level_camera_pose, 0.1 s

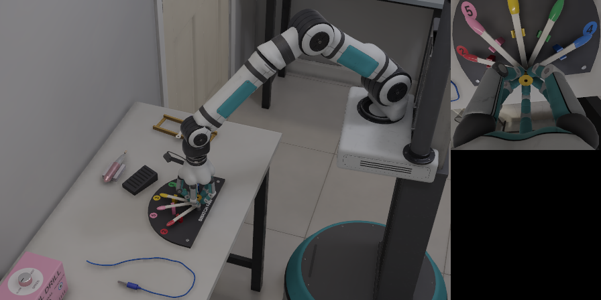R -79 1446 1469, 0 100 0, 99 1 13, 20, tips 0 -18 146, 16 -5 147, 11 15 146, -10 14 146, -17 -5 146. Base. Camera 2300, 0 65 76, 100 0 0
R480862617500600500599501513020t500500500i500500500m500500500r500500500l500500500 B500500500

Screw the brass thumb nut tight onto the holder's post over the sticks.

R480862617500600500600500497005t500509495i484506490m491488492r508487492l515507491
